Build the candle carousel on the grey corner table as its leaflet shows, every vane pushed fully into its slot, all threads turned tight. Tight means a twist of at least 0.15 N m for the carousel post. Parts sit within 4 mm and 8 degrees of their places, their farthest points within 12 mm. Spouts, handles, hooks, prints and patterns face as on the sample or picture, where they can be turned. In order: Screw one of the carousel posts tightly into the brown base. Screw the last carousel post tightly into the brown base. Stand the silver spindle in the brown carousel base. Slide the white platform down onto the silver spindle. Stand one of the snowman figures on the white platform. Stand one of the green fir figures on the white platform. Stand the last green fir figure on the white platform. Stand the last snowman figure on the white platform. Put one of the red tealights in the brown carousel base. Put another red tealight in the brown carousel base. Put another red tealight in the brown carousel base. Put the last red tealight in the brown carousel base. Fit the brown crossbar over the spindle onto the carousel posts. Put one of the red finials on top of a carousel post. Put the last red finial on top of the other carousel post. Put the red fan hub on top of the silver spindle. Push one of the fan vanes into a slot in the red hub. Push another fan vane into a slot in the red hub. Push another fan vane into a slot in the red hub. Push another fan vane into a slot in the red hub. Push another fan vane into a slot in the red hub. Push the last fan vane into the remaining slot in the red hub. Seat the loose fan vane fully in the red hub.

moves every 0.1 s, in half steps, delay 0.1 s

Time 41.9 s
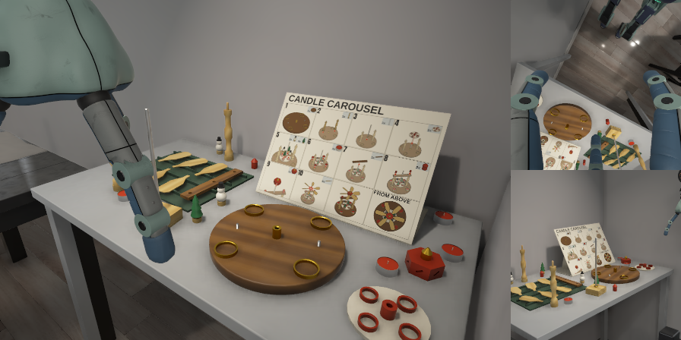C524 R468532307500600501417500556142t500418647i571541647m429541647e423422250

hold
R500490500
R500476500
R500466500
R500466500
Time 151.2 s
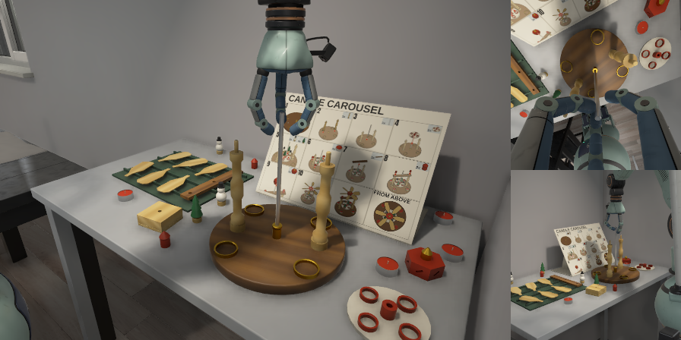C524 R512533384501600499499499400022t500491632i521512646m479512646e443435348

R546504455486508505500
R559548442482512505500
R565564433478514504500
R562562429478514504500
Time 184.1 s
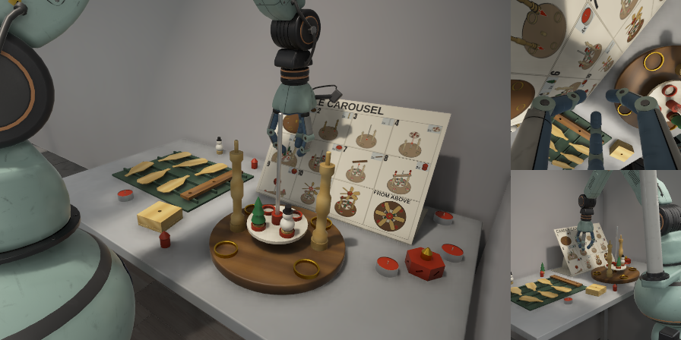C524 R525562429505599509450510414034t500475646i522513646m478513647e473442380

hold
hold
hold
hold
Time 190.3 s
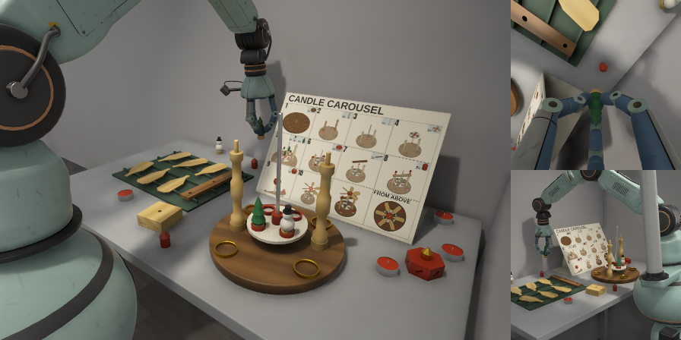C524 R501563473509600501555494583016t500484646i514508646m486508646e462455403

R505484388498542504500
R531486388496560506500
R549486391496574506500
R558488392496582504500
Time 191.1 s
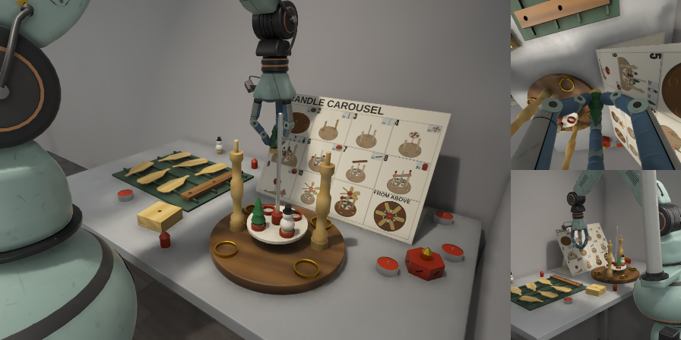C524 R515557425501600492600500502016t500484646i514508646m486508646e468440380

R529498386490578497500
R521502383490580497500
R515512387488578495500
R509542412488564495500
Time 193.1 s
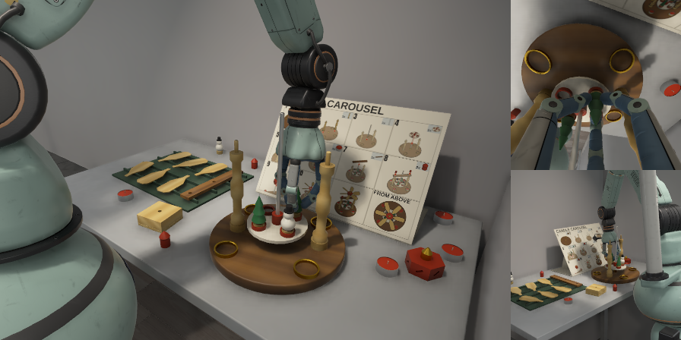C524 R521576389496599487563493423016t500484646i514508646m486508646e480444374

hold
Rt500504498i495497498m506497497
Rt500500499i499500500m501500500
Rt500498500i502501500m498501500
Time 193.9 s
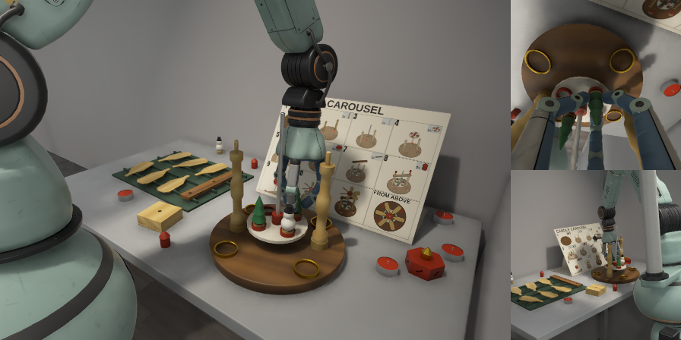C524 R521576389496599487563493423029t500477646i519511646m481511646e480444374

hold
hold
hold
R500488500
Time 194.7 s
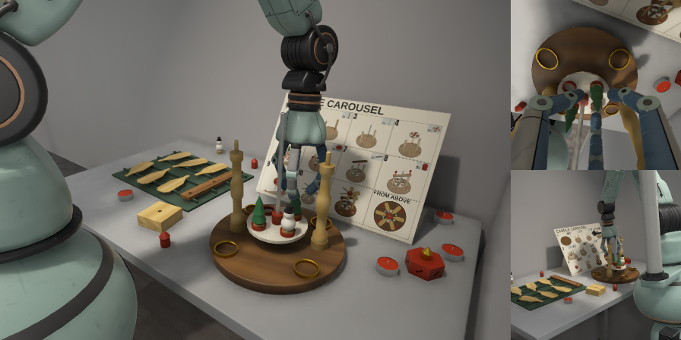C524 R521565393497599489569494428039t500472646i524514646m476514646e473438371

R486468597504442498500
R481490613504434496500
R477500619504432494500
R473504616504432494500
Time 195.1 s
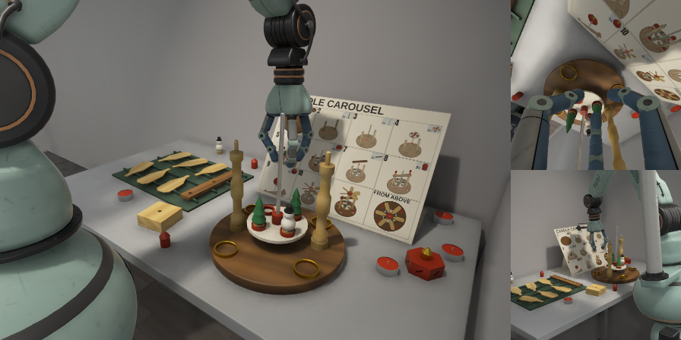C524 R517561416505600492594492468039t500472646i524514646m476514646e468439378

R469508614502434494500
R463508613501434492500
R453508613501432492500
R442508604499434492500
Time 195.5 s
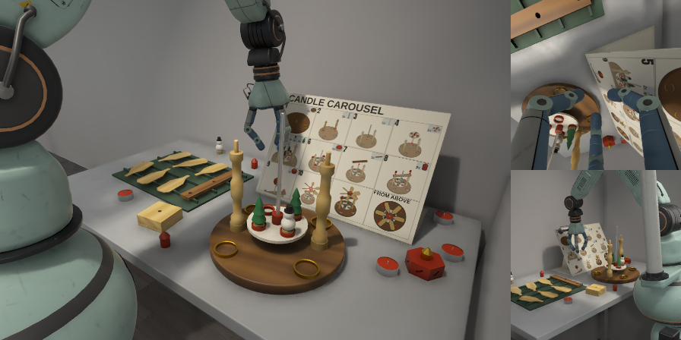C524 R509562441514599496598487518040t500472646i524514646m476514646e464444389

R432508595497432490500
R425508590497442492500
R419508592498460494500
R425506592500480498500
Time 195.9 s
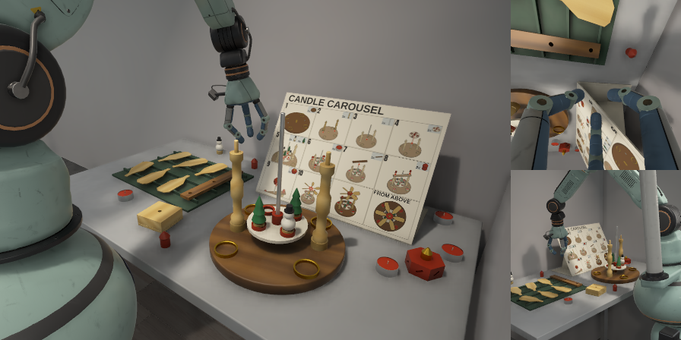C524 R493564462521598501581483556040t500472646i524514646m476514646e456448399

R432506595500492500500
R442508602
R447510608
R453512611
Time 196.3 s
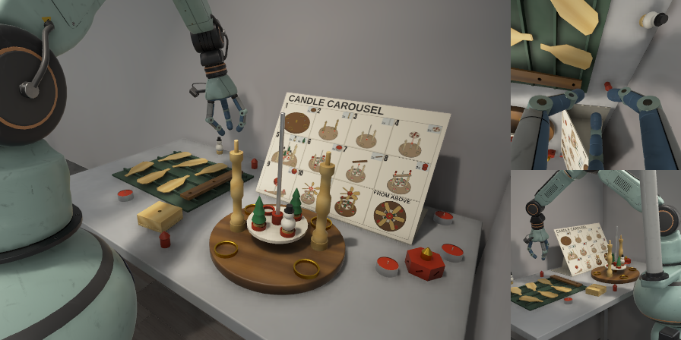C524 R480565484521598501579483559040t500472646i524514646m476514646e450460411

R459512611
R466516606
R472522596
R480528583
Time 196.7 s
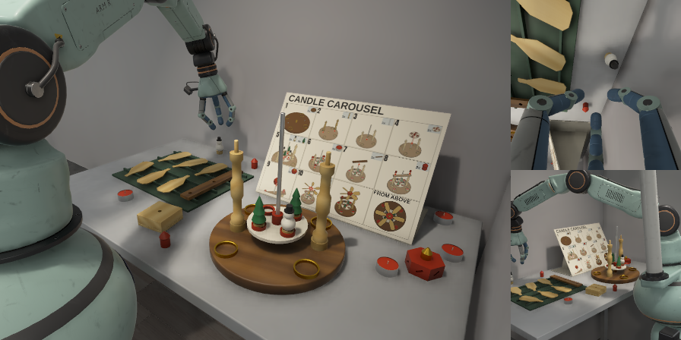C524 R472569506520598500579484559040t500472646i524514646m476514646e446483424

R486534555
R494538528
R499524510
hold
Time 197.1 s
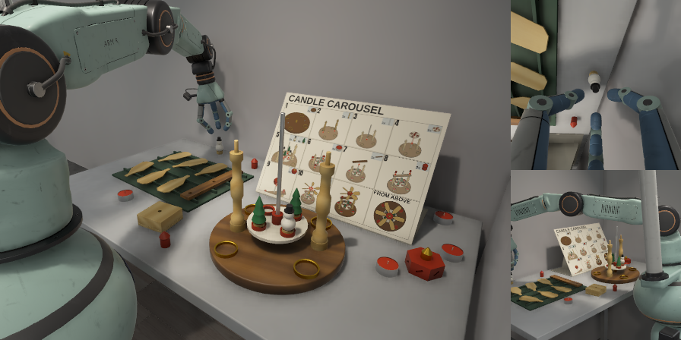C524 R470576514520598501579483559040t500472646i524514646m476514646e444501429

hold
hold
R500520502
R502542502500502500500
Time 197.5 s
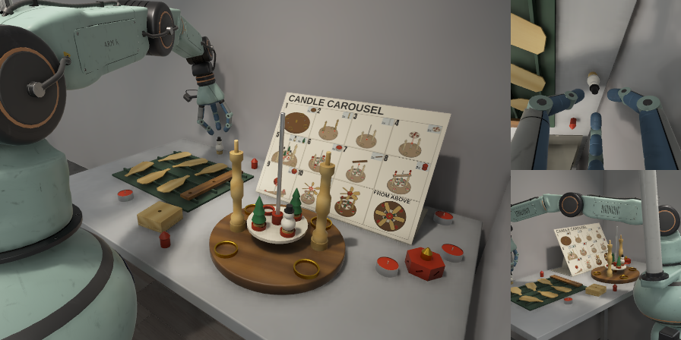C524 R470577514520598501579483559040t500472646i524514646m476514646e444501429

R502560502
R500562500
R500550500
R500534500
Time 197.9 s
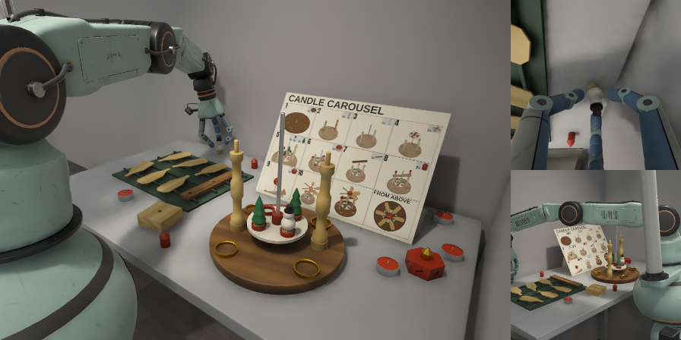C524 R470589514520598501579483558040t500472646i524514646m476514646e444511430

R500516500
R500506500
hold
hold
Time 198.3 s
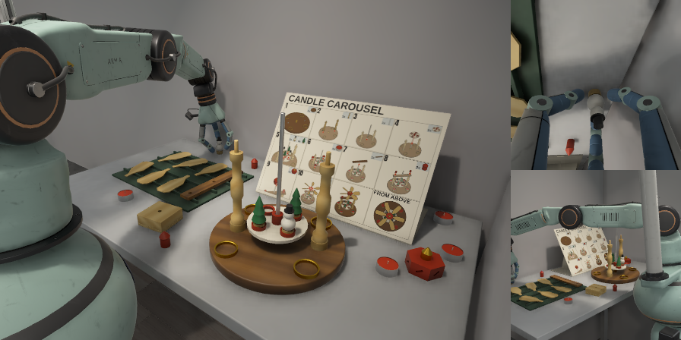C524 R470591514520598501579483558040t500472646i524514646m476514646e444513430

Rt500505500i496498500m505497500
Rt500511500i490495500m510494500
Rt500511500i490494500
Rt500502500i496498499m504498499
Rt500504497i493496496m507496496
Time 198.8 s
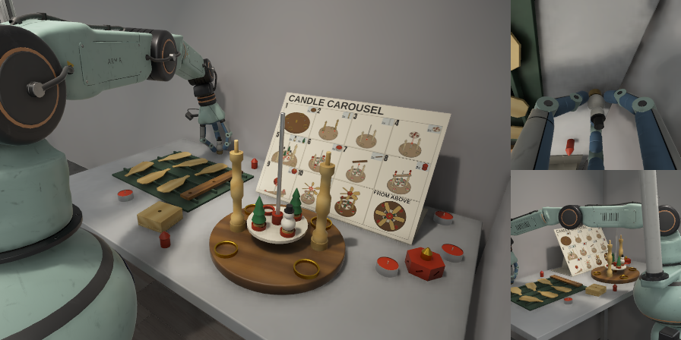C524 R470591514520598501579483558024t500481647i518510647m483510647e444513430

Rt500508496i490494494m511493494
R500496500m510494495
R500474500t500507497i491495496
R500446500
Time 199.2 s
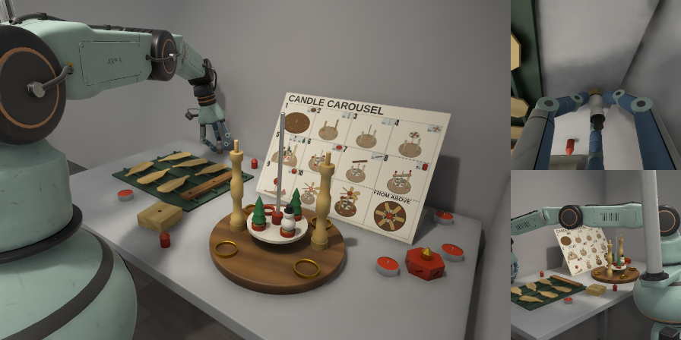C524 R470590514520598501579483558022t500481646i517510646m484509646e444511430

R500414500
R502398494500502500500
R510420469500514502500
R519454439500526504500
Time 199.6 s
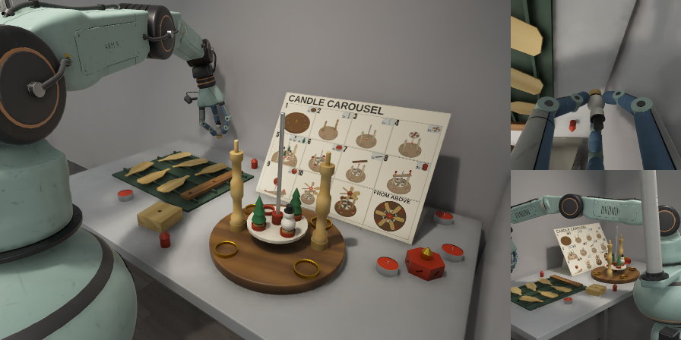C524 R470572513520598501580483557022t500481646i517510646m484509646e445493427

R526472422502534504500
R531484404502540504500
R535496388502544504500
R537502379500546506500
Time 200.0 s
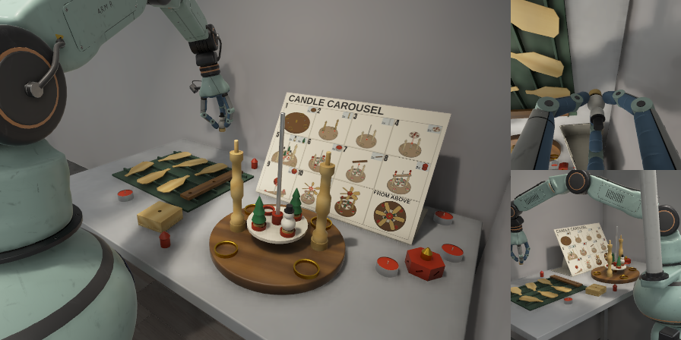C524 R476567495517598498593484533022t500481646i517510646m484509646e450469417

R537504379500546506500
R537502381498546504500
R537500385498546504500
R537498385498546502500
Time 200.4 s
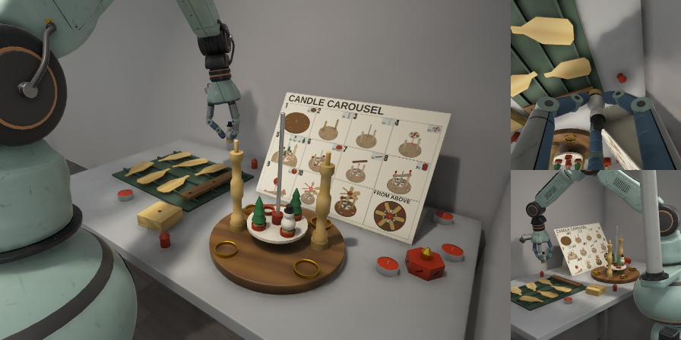C524 R484568468512599494599488499022t500481646i517510646m484509646e456454404

R537494383498544502500
R537490381496546502500
R537486383496546502500
R537484387496546502500
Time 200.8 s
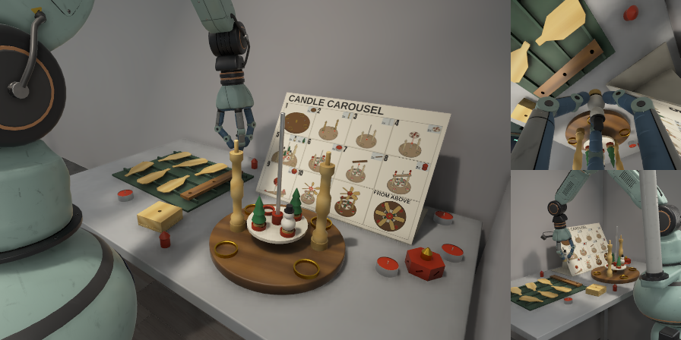C524 R492566443508599489593489465022t500481646i517510646m484509646e460444392

R537482385496546500500
R537480385494546500500
R537480383492546499500
R539484385492544497500
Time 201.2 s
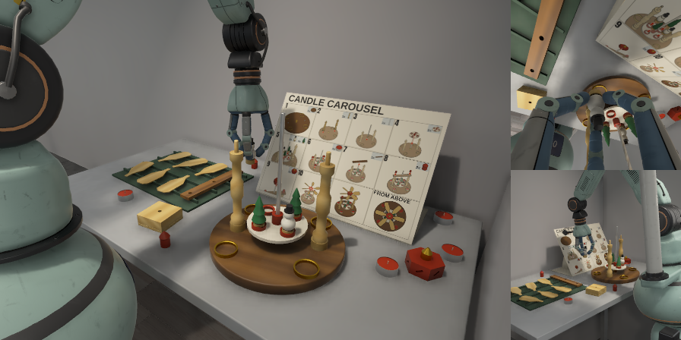C524 R500562417503599485575488435022t500481646i517510646m484509646e462436379

R536498392492542497500
R529528412494538498500
R521554439494528498500
R512560471496514500500
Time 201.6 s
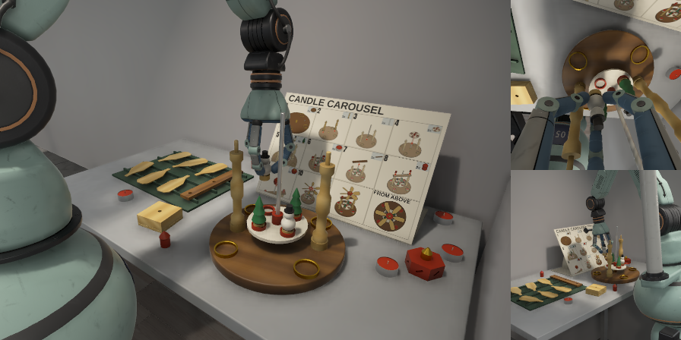C524 R507565396499598481553484416022t500481646i517510646m484509646e468437374

R505548492
R500524500
R498508500
hold
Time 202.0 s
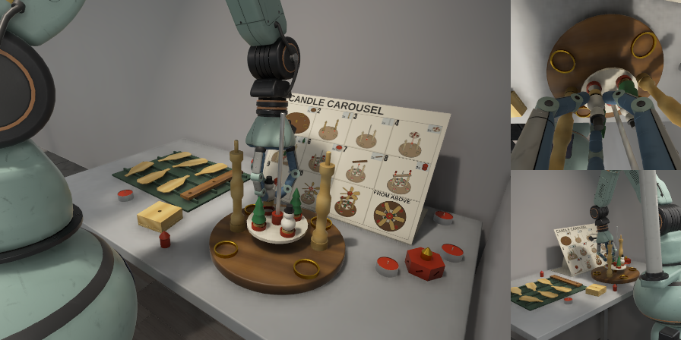C524 R508574393498598480549483415022t500481646i517510646m484509646e472440377

hold
R500510500500500502500
R500520500500500504500
R500520500500500504500
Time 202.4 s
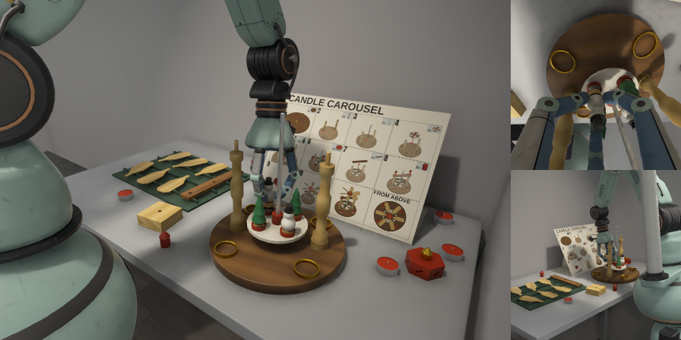C524 R508575393497598480550484415022t500481646i517510646m484509646e473442378

R500516500
hold
hold
hold
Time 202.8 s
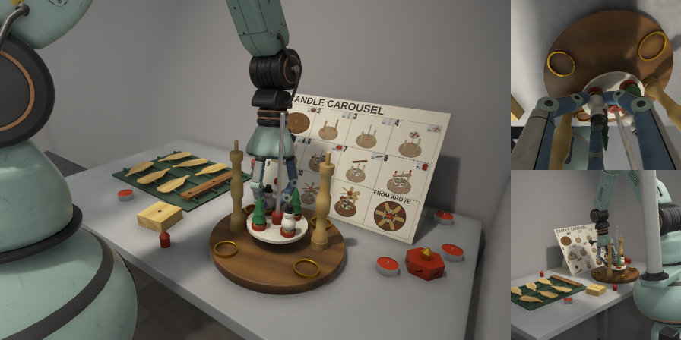C524 R508578393496598480550484415022t500481646i517510646m484509646e474443379

Rt500504499i496497498m505497498
Rt500499500i499500500m501500500
Rt500498500i502501500m498501500
Rt500496500i503502500m496502500
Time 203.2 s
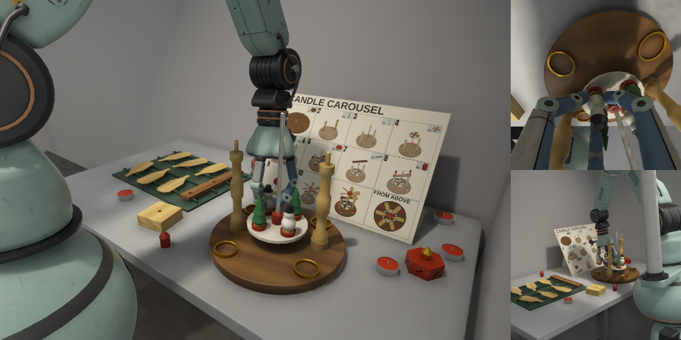C524 R507578393496598480550484415025t500479646i518510646m483510646e474443379

Rt500490500i509506500m490506500
Rt500488500i511507500m488507500
Ri509505500m491505500
Rt500495500
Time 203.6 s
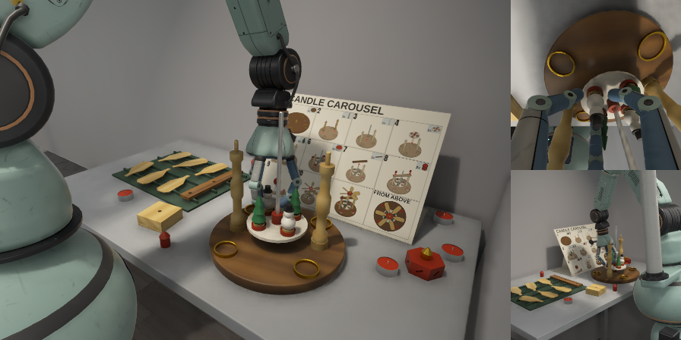C524 R508578393496598480550484415048t500468646i528516646m472516646e474443379

hold
Ri501500501
hold
hold
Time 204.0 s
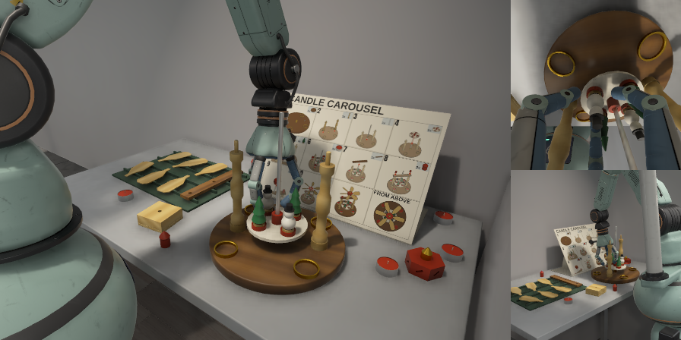C524 R508578393496598480550484415052t500466646i530517647m471517646e474443379

R500488500
R500468500
R504442506
R509420519
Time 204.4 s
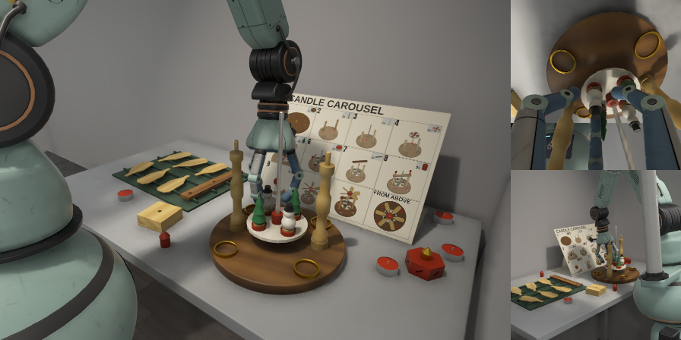C524 R508571394496598480550484415052t500466646i530517647m471517646e471439376

R530422532
R561444547
R586458535502492502500
R592454501506476504500
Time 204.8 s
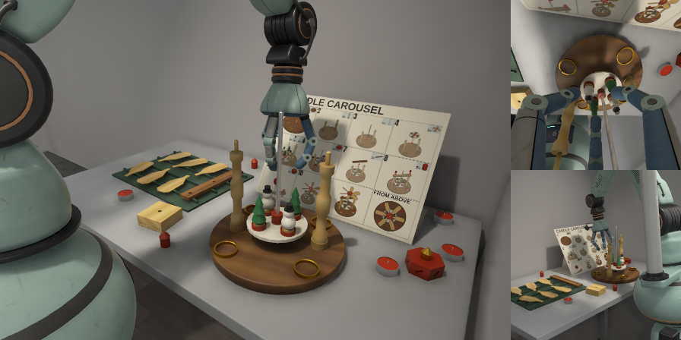C524 R519557401496598480552485416052t500466646i530517647m471517646e471438375

R591452465512458505500
R587464445518440505500
R583484434520428504500
R577506432520426502500
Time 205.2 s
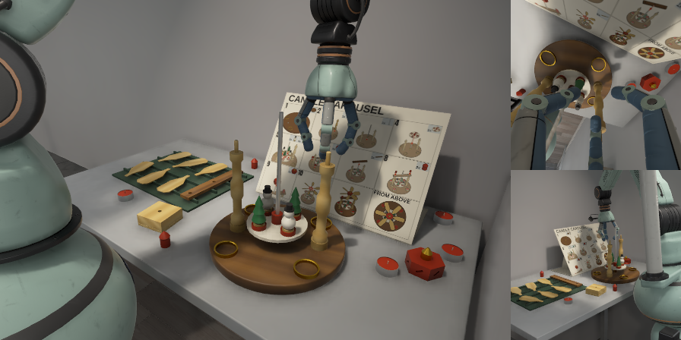C524 R538550391498600491582496443052t500466646i530517647m471517646e476438367

R572528429516436499500
R568546427512452499500
R561562433506472498500
R557578436502488498500
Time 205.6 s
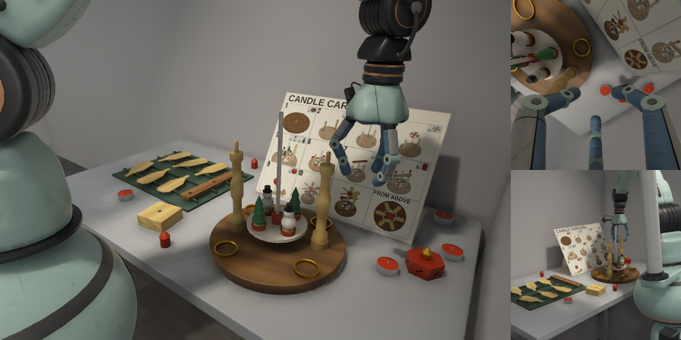C524 R553559376500600500597500476052t500466646i530517647m471517646e487443361

R544590447
R531594460
R520586475
R509568489
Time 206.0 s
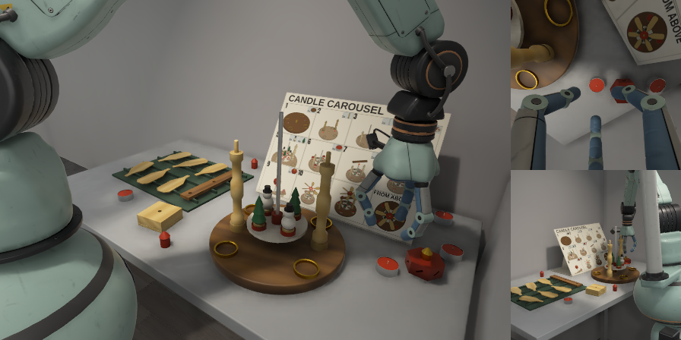C524 R561578367500600500597500477052t500466646i530517647m471517646e500456359

R502540498
hold
R498502500
R498500500
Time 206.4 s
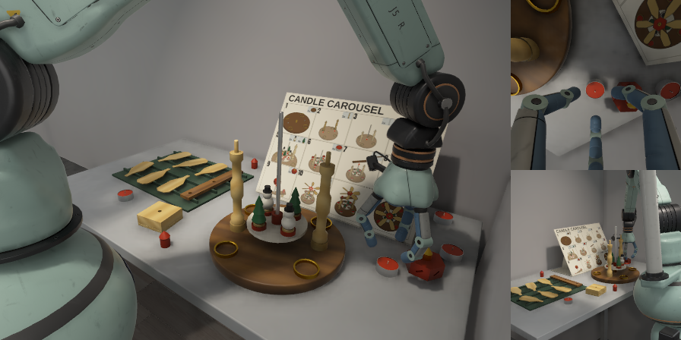C524 R561583367500600500597500477052t500466646i530517647m471517646e502458359

hold
R500508502
R500520502
R502532500
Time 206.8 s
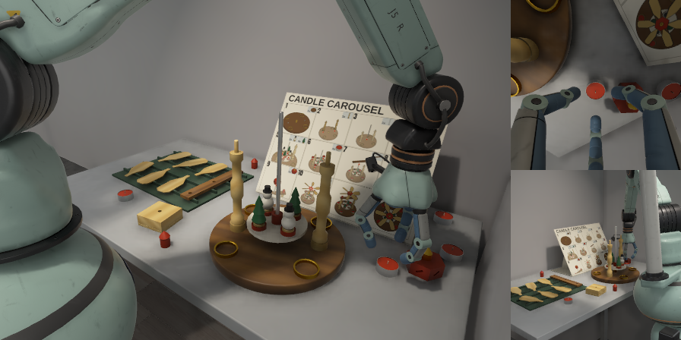C524 R561585367500600500597500477052t500466646i530517647m471517646e503460359

R502540500
R500538500
R500528500
R498516500
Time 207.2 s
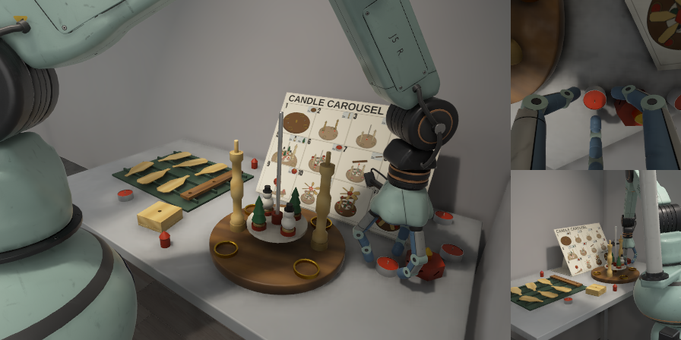C524 R562593367500600500597500477052t500466646i530517647m471517646e506465360

hold
R500502500
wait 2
Rt500511501i489494500m510495501
hold
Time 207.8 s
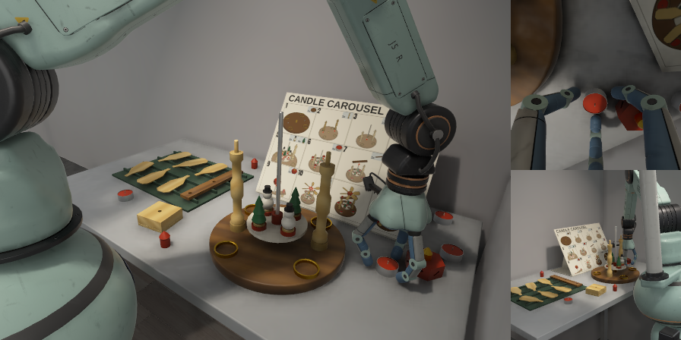C524 R561594367500600500597500477052t500466646i530517647m471517646e506465360

Rt500508500i493496499m507496500
Rt500505498i493496497m506496497
Rt500507497i490495496m509494496
Rt500509496i488493495m512493495
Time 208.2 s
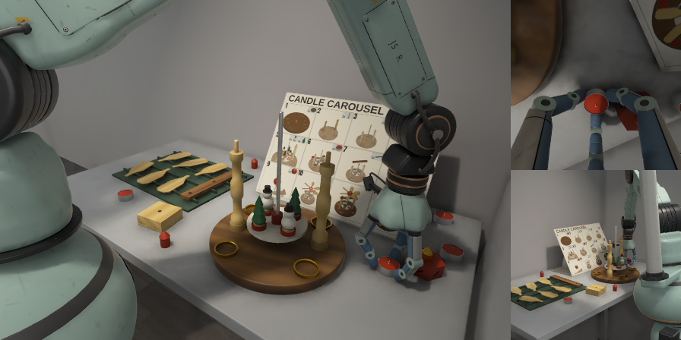C524 R561594367500600500597500477034t500475647i521512646m478512647e506465360

R500488500
R500464500
R500434500
R500406500m511494495
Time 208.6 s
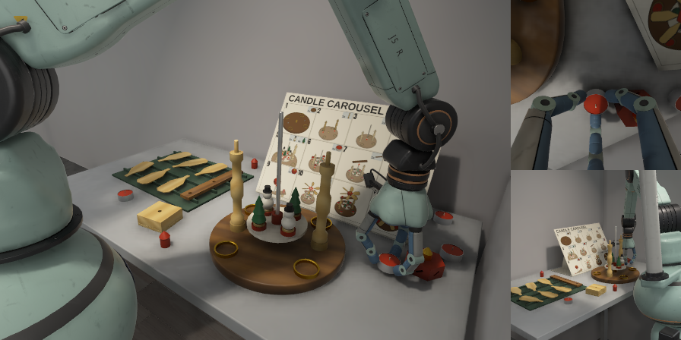C524 R561589367500600500597500477032t500476646i521512646m479512646e503460359

R482404499
R448420494500504500500
R419448488500508502500
R397470484500510502500
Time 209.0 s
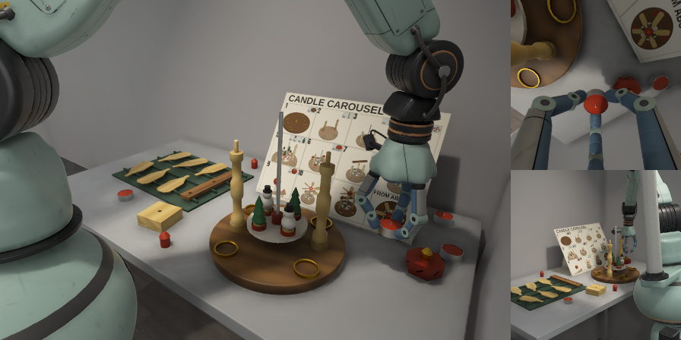C524 R554570366501600500597499475032t500476646i521512646m479512646e491446357

R385490481500510502500
R385504479500510502500
R405532479500508502500
R437568485500506502500
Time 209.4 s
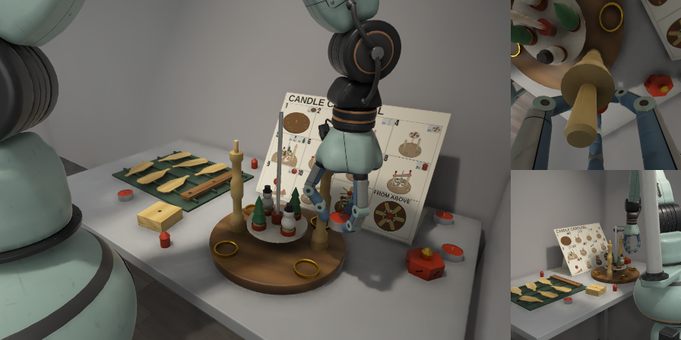C524 R530569362501600501595499468032t500476646i521512646m479512646e480437356

R469580492500504502500
R490566497
R496542500
R498518500
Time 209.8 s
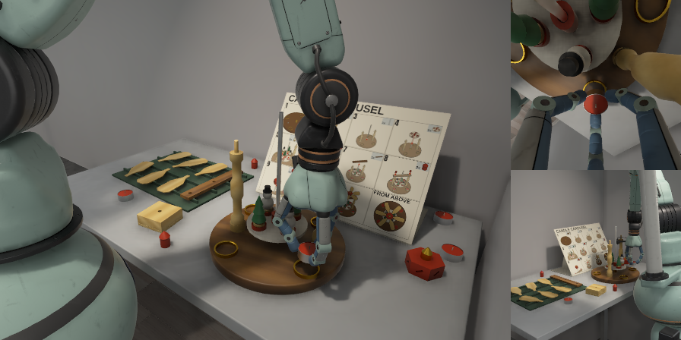C524 R524584360500600500594500465032t500476646i521512646m479512646e488444358

hold
hold
hold
R500508502498500500500
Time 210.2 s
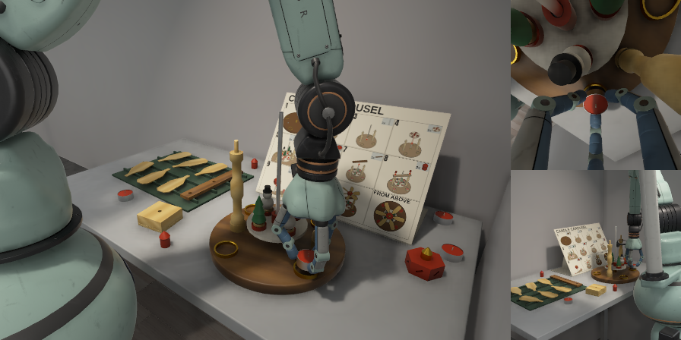C524 R524585360500600501594500465032t500476646i521512646m479512646e488444358

R498516502
R498516502
R500512500
R500506500
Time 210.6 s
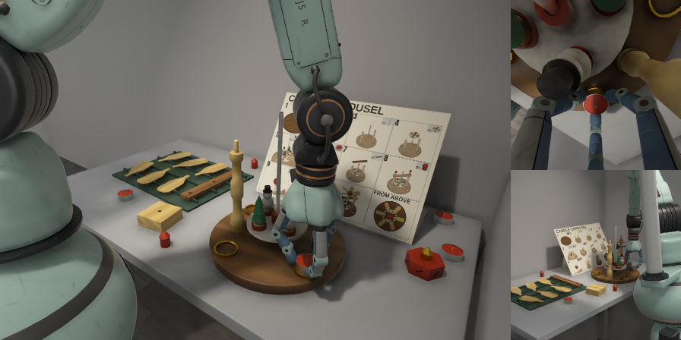C524 R523588361500600500594500465032t500476646i521512646m479512646e490446359

Rm511495496
hold
hold
R498498502
R498496502
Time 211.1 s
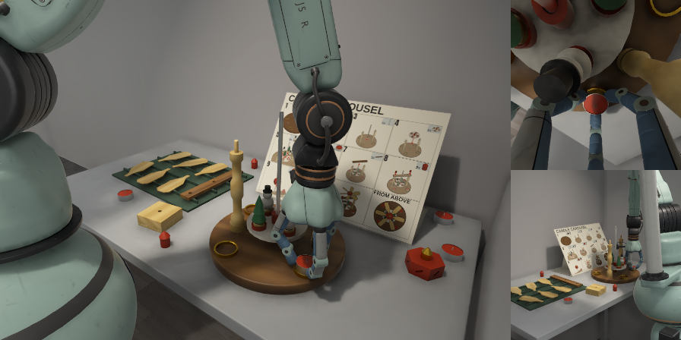C524 R523588361500600499594500465032t500476646i521511646m479512646e490446359

R498500502
R500504500
hold
hold
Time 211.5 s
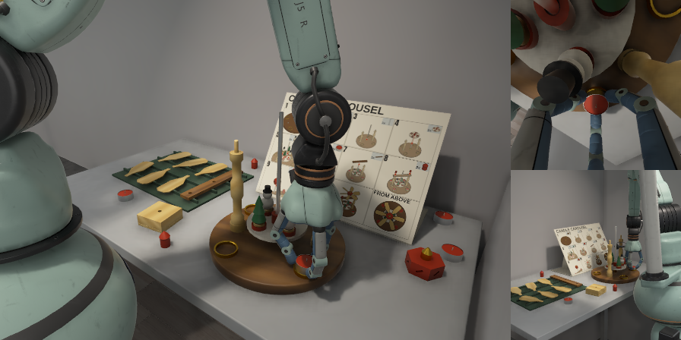C524 R523588361500600500594500465032t500476646i521512646m479512646e490446359

Rt500506498i492495497m508496497
Rt500502499i497498499m503499499
Rt500499500i501501500m499501500
Rt500497500i503502500m497502500
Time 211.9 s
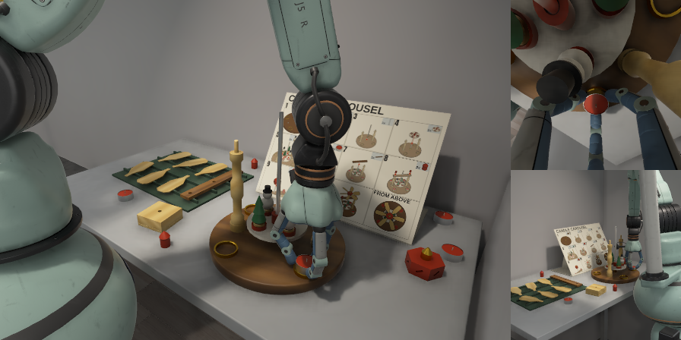C524 R523588361500600499594500465034t500475646i522512647m478513646e490446359

Rt500495500i504502500m496502500
Rt500491500i508504500m492504500
Rt500493500i506504500m494503500
hold
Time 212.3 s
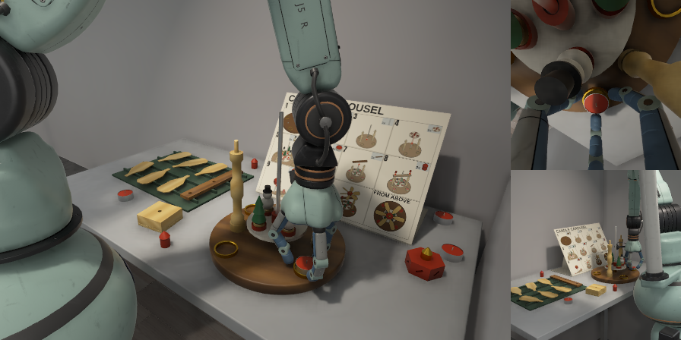C524 R523589361500600500594500465049t500467646i528516647m472516646e490446359

Ri501501500
hold
R500496500
R500476500
R504452498500498500500
